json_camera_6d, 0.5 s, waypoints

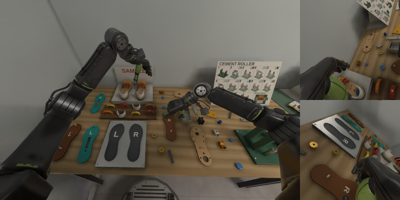R 130 106 570, 1 72 70, -100 1 0, 36, tips 15 12 111, 15 81 112, 6 43 75, -9 40 66, -21 39 60. L -38 -117 538, 0 71 70, -66 52 -54, 96, tips 15 12 123, 21 -106 124, 4 -106 125, -13 -107 122, -28 -104 102. Base. Head 1 44. Camera 543, 0 -72 -70
{"right": {"position": [0.130, 0.106, 0.570], "rotation": [0.001, 0.698, -0.716, -1.000, 0.006, 0.004], "gripper": 0.036, "thumb": [0.015, 0.012, 0.111], "index": [0.015, 0.081, 0.112], "middle": [0.006, 0.043, 0.075], "ring": [-0.009, 0.040, 0.066], "little": [-0.021, 0.039, 0.060]}, "left": {"position": [-0.038, -0.117, 0.538], "rotation": [0.750, 0.465, -0.470, -0.661, 0.523, -0.538], "gripper": 0.096, "thumb": [0.015, 0.012, 0.123], "index": [0.021, -0.106, 0.124], "middle": [0.004, -0.106, 0.125], "ring": [-0.013, -0.107, 0.122], "little": [-0.028, -0.104, 0.102]}, "base": [0.000, 0.000, 0.000], "head": [0.017, 0.771]}

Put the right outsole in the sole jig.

{"right": {"position": [0.125, 0.155, 0.611], "rotation": [0.001, 0.699, -0.715, -1.000, 0.007, 0.005], "gripper": 0.036, "thumb": [0.015, 0.012, 0.111], "index": [0.015, 0.081, 0.112], "middle": [0.006, 0.043, 0.075], "ring": [-0.009, 0.040, 0.065], "little": [-0.021, 0.039, 0.060]}, "left": {"position": [-0.038, -0.117, 0.538], "rotation": [0.750, 0.465, -0.470, -0.661, 0.523, -0.538], "gripper": 0.096, "thumb": [0.015, 0.012, 0.123], "index": [0.021, -0.106, 0.124], "middle": [0.004, -0.106, 0.125], "ring": [-0.013, -0.107, 0.122], "little": [-0.028, -0.104, 0.102]}, "base": [0.000, 0.000, 0.000], "head": [0.017, 0.771]}
